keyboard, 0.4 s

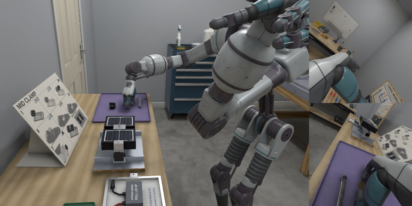R -134 610 1347, 0 100 -1, -28 0 -96, 18, tips 24 31 133, 26 85 134, 9 54 93. L 158 33 423, -87 23 -43, -44 1 90, 119, tips 21 14 152, 30 -130 154, 6 -130 154. Base. Camera 612, 1 39 92, 100 -3 0

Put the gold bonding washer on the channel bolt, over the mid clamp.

R> w1 x3 thumb 0 3 0 index 0 -2 -1
